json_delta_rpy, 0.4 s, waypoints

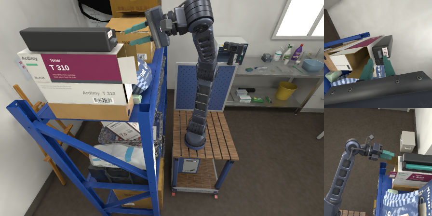R 510 -452 1880, 0 -96 -28, 0 -28 96, 28. Camera 1051 -310 2040, -75 -6 -66, -6 100 -2

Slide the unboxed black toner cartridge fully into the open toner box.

{"arm": {"position": {"x": -9.2, "y": -59.3, "z": -13.0}, "rotation": {"roll": -16.3, "pitch": -0.1, "yaw": -0.2}}}
